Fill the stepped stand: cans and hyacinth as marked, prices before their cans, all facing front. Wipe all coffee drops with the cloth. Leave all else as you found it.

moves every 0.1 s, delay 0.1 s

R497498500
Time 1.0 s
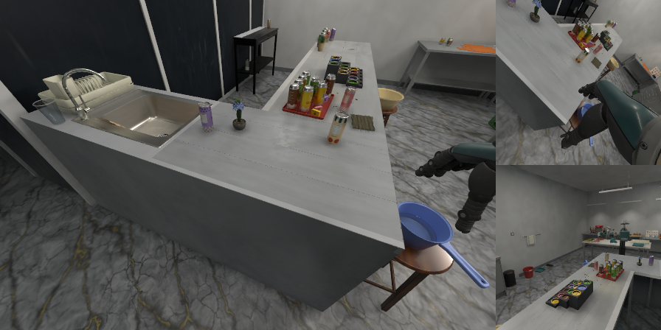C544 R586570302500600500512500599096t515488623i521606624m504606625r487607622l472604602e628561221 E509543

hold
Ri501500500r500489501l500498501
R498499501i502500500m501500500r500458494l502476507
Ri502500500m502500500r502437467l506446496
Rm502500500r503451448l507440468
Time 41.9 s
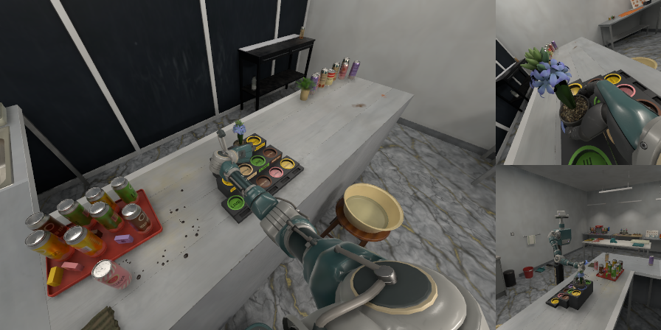C547 R490648417480553583597500523063t516508624i523587626m507585625r490543556l478542551e525620306 E472546

hold
hold
Rt500508500i500496500m499496500
Rt500501500i499500500m499500500
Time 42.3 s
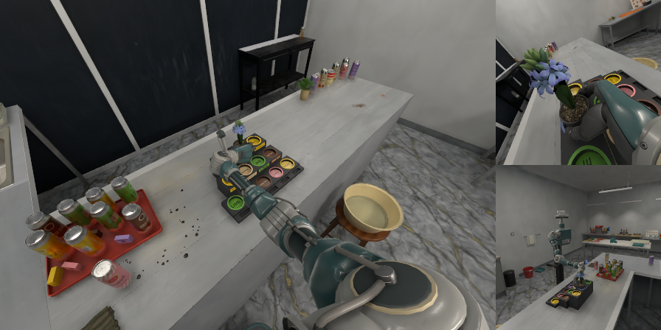C547 R490648417480553583597500523063t516508625i524587626m507585625r490543556l478542551e525620306 E472546

Rt500499500i500501500m500501500
Rt500499500i500502500m500502500
Rt501499500i500503500m500503500
Rt501498500i500503500m499504500
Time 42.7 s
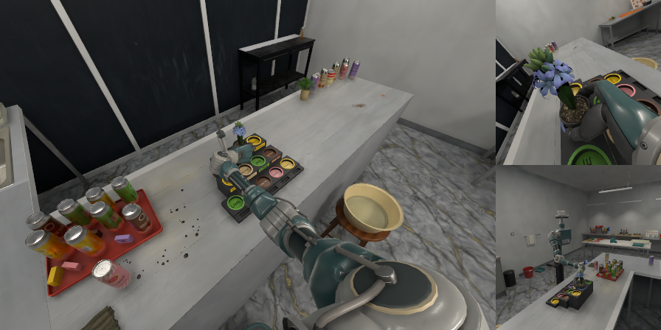C547 R490649417480553583597500523067t515505624i523589626m508586625r490543556l478542551e525620306 E472546

Rt501497500m499505500
Rm499505501
Rm499505501
Rm498504501
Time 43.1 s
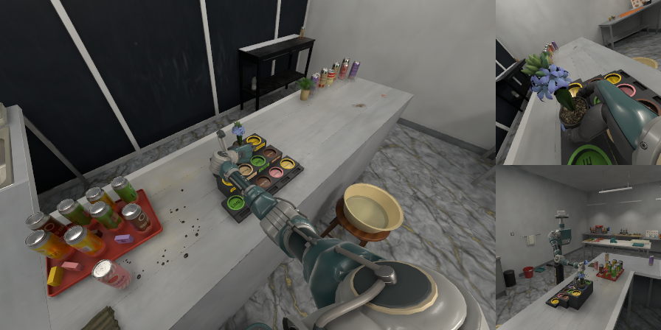C547 R490648417480553583597500523073t516502624i523591626m508591625r490543556l478542551e525620306 E472546

R501496493t500497500i500503500m498507500r500499504l500499502
R503488485t499497500m497508500l501498505
R505475476m498505500r500498507l500499504
R506463470i500501500m500499500
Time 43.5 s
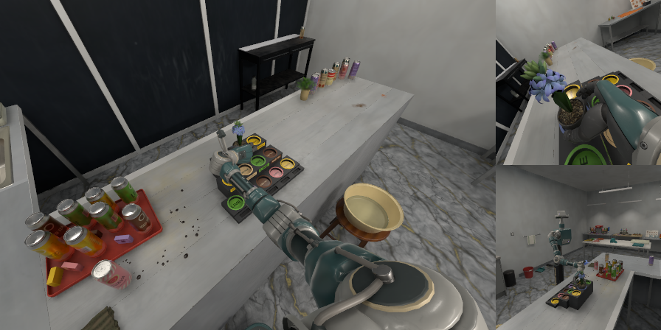C547 R491644412480553582597500523082t515499624i523594626m505598625r490541561l478540555e529623303 E472546

R498462469499498499500m501497500r500501503l500500502e515507492
R484469472496495499500m501497500r500500502
R471481474493491498500t500505500i500496500m501496500r500499503l501499504
R464491474491487497500m500495500l501499503
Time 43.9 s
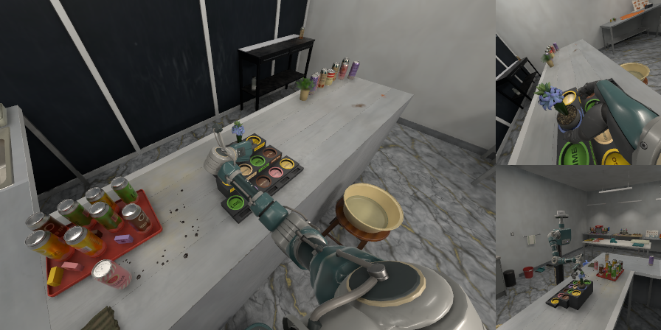C547 R488633402477556579596501528080t515499624i523594626m506595625r490541564l478540557e532626301 E472546

R463498472489485495500i500496500m500495500
R464501471489484495500t500503500i500499500m500498500e495501499
R464501472489484495500t500508500i500497500m500496500r500501498l500501498e494499501
R464501472489484494500t500502500i501500500m500499500r500500499l500501500e493497503
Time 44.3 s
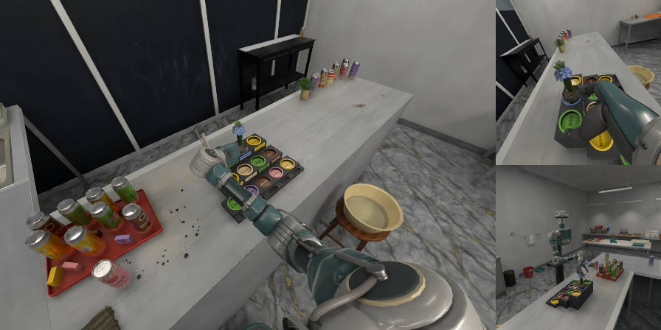C547 R471632389465571562587500550068t515506624i523589626m506590625r490540566l479539559e529626299 E472546

R462500472489484493500t500498500i501500500r500500501l500500501e494492509
R462501472490484493500r500500501e493491510
R463501473490484492500e488492507
R463501471490483492500i499500500e483494503
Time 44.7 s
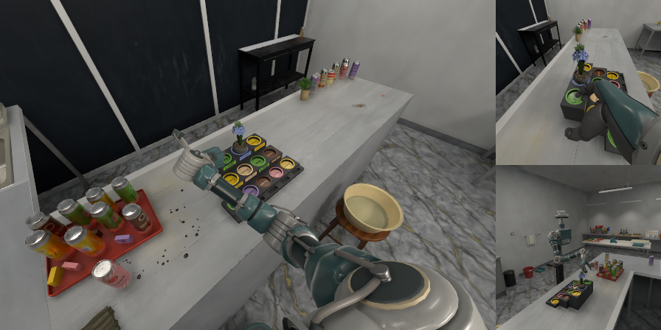C547 R458634378461581545575500566069t515505624i524589626m506589625r490540566l478539560e527624301 E472546

R462501471491484491500e480494503
R462501471492484491500e478493503
R461501472493484490500e476491502
R461501472493484490500e474490501
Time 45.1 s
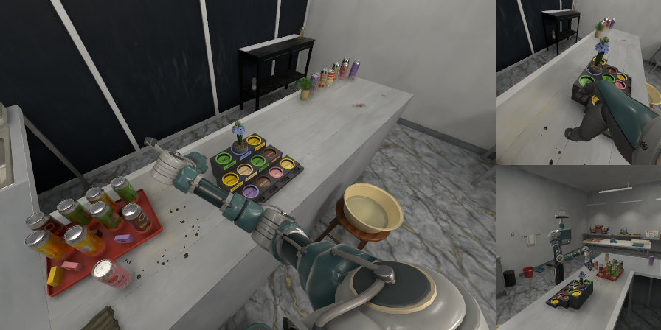C547 R441634365466591524556500583070t515505624i523589626m506589625r490540566l478539560e516621302 E472546

R461502471493484490500e473489501
R462502471494484489500
R462501471495484489500
R461501471495484489500e473478506
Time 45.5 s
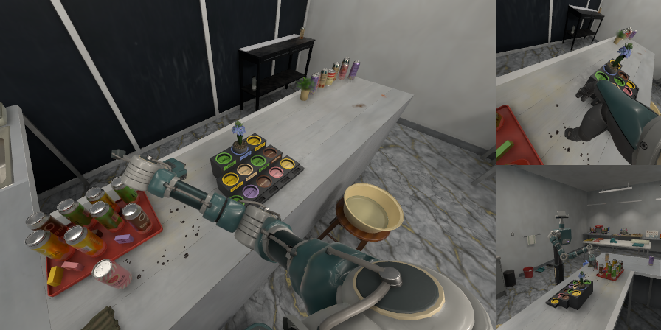C547 R426636352477597509535500594070t515505624i523589626m506589625r490540566l478539560e505616302 E472546

R460502470496484489500e475470514
R461502471497484488500e473464515
R462502471497484488500e470464509
R462501472498485489500e467465501
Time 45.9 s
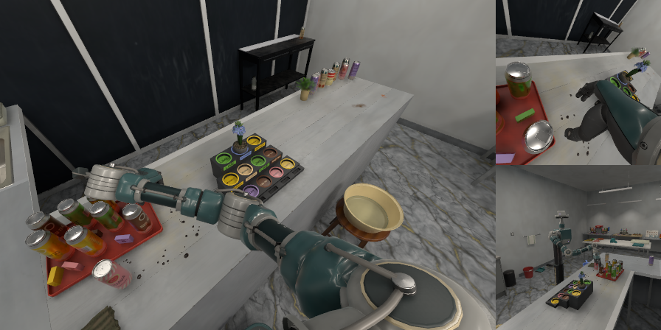C547 R411637340493600501513500599070t515505624i523589626m506589625r490540566l478539560e494603306 E472546

R468503475499489492500e471472496
R477507481e479481495
R489508489e489490497
R496505496
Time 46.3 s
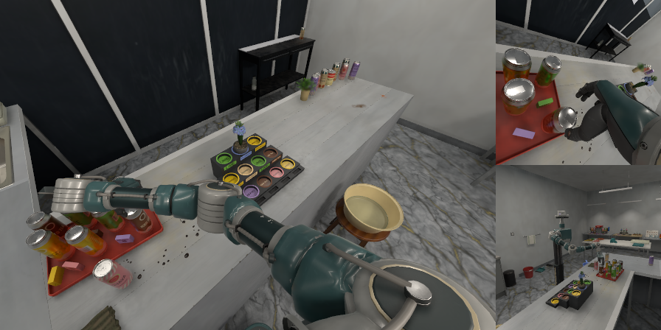C547 R402639333500600500503500600070t515505624i523589626m506589625r490540566l478539560e486595305 E472546

hold
R501499499
hold
R500498498500497500500
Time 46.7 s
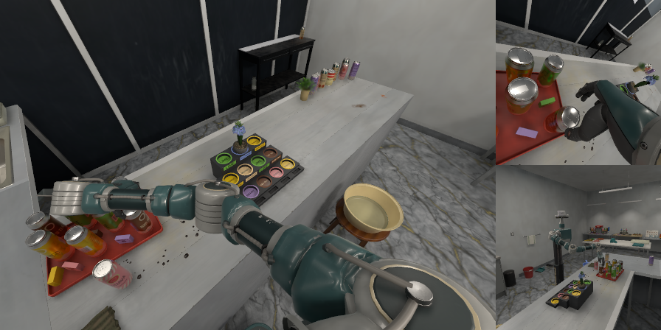C547 R401640332500600500504500600070t515505624i523589626m506589625r490540566l478539560e485595304 E472546

R500497497500493500500e507494509
R500496496500489500500e509490514
R501496496500488500500e510488515
R500497496500490500500e508491511
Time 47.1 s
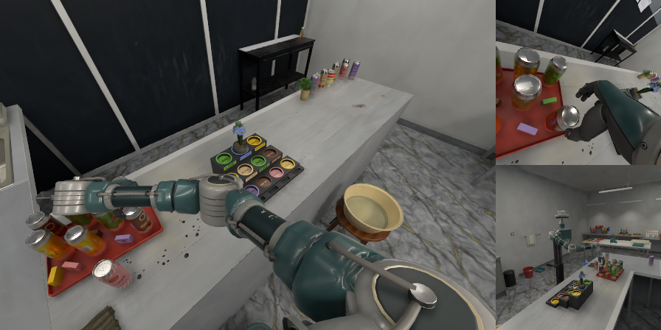C547 R401639331500600500491500600070t515505624i523589626m506589625r490540566l478539560e488592309 E472546

R500498497
hold
hold
hold
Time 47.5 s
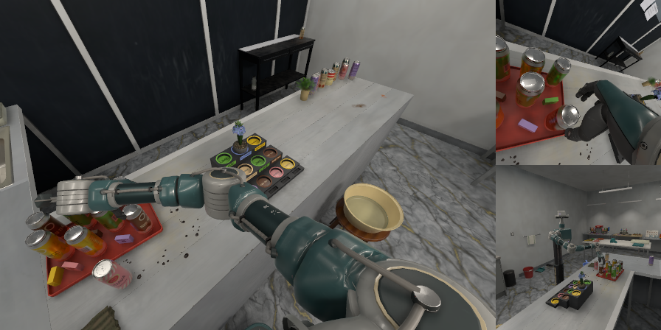C547 R401638331500600500486500599070t515505624i523589626m506589625r490540566l478539560e489590311 E472546

hold
hold
R501500498
hold
R501500499
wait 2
R501507498e501498501
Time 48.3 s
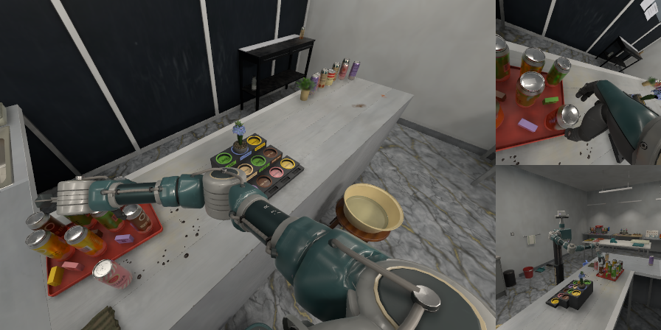C547 R402639331500600500486500599070t515505624i523589626m506589625r490540566l478539560e489591311 E472546

R502515497e501497502
R502522498500499500500e500498501
R501525498t500502500i500498500m500497500e498499499
R500522499t500508500i500493500m500492500e498501497
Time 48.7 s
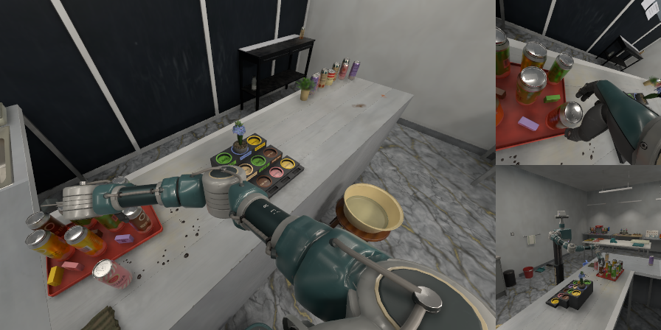C547 R402646330500600500485500599069t515505624i523589626m506589625r490540566l478539560e489590311 E472546

R500516499t500512500i500489500m500488500e498504496
R500509498t500511500i500489500m500488500e498504497
Rt500500499i500501500m500501500
Rt501507499i500500499m500499499r500500498l501500498
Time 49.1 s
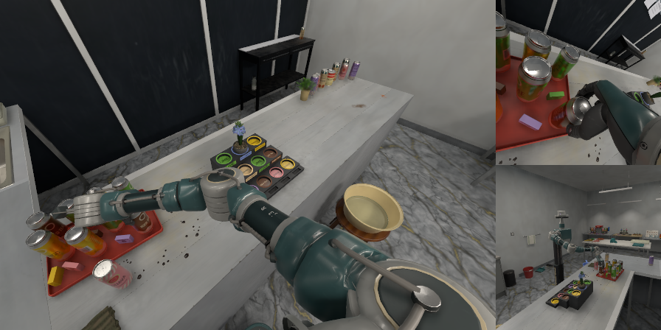C547 R402651331500600500485500599053t515512625i523580626m506579625r490540566l478539560e489591310 E472546

Rt501516498i500495499m500495498r500500497l501500497
Rt501520498i499491499m500491498r500500497
R500500499r500500497l501500497
R500498499t501521497i499487499m500487498r500500497
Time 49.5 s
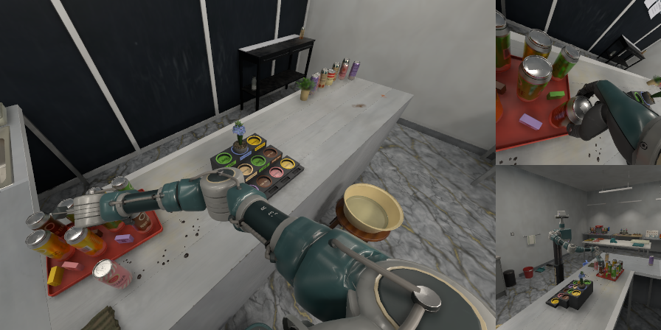C547 R402651330500600500485500599051t515514624i524581625m506580625r490540563l479539557e489591310 E472546

R501487499r500500497l500500498
R502474500r500500497l500500498
R507459502500502500500t502523496i499489499m500489497l500500498
R515451505500504500500r500501497l500501498e510473518
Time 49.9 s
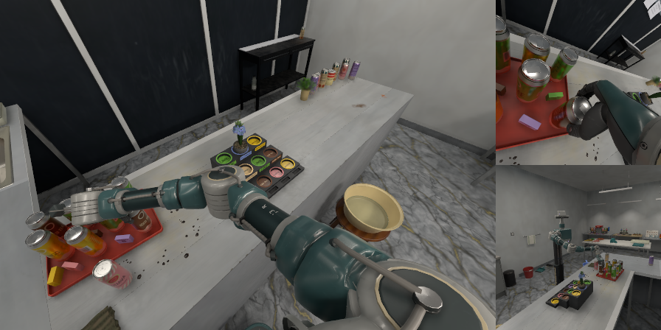C547 R403645330500600500485500599051t515513624i524580625m506579625r490540559l479539554e491588313 E472546

R529456511500506500500e521470525
R542469516501506500500e533479527
R551484519500507500500r500501499l500501499e542493524
R554492520500507500500e546500520
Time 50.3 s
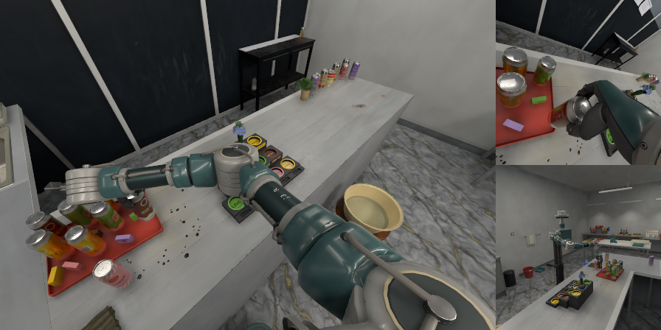C547 R415630336500600501493499600051t515513624i524580626m506579625r490541557l479540552e503580323 E472546

R555497520500507500500e548501517
R555500520500506500500r499501499l500501499e547501514
R553499521500506500500e547499511
R553499521499507499500e546498508
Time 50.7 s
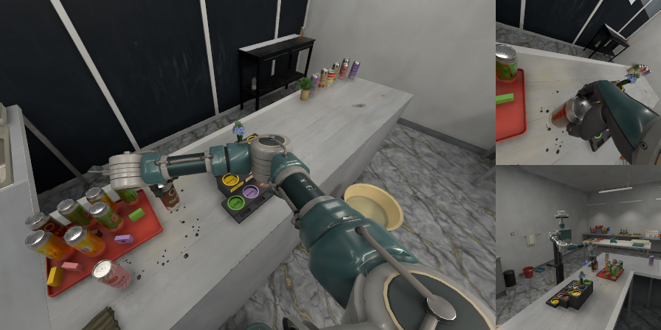C547 R437630345499600500503500600051t515513624i524580626m506579625r490542556l478542551e523580330 E472546

R552498523500507499500e545495506
R550499526500506499500
R549498529500506500500
R548498530500507500500
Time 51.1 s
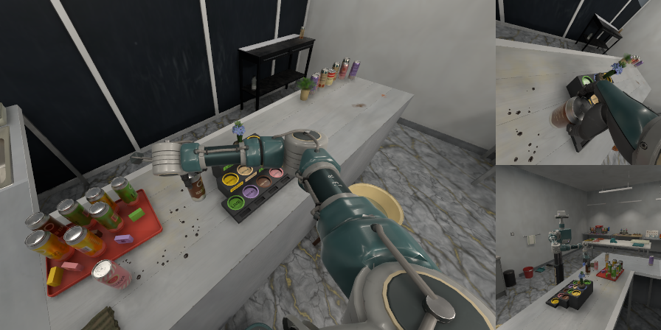C547 R458630356500600500512500599051t515514624i524580626m506579625r490542556l478542551e541579331 E472546

R547498532500507500500e538493497
R545499533500506499500e534497495
R545498535501506499500e531498494
R544498535501507500500e527498494
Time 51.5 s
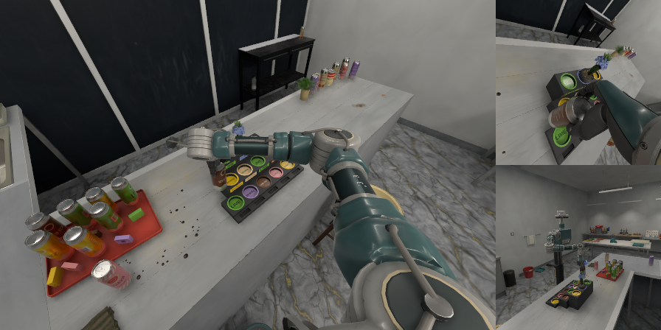C547 R477630370500600499521501598051t515514624i524580626m506579625r490542556l478542551e555578330 E472546

R543498537501507500500e524493495
R542498538500507500500
R541498539500507500500
R541498539501506500500
